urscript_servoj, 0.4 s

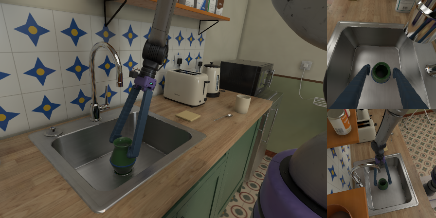R joints 18 48 111 42 33 -140, 668 -51 122, 5 37 -93, 99 -10 1, 112. Torso joints 260. Camera 122 367 567, 59 -72 -37, -76 -65 6
servoj([0.3169, 0.8308, 1.9376, 0.7344, 0.5767, -2.4486])
rq_move(105)
set_torso([0.260])

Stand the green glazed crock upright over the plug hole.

servoj([0.3312, 0.7969, 1.9339, 0.6900, 0.6091, -2.4111])
rq_move(101)
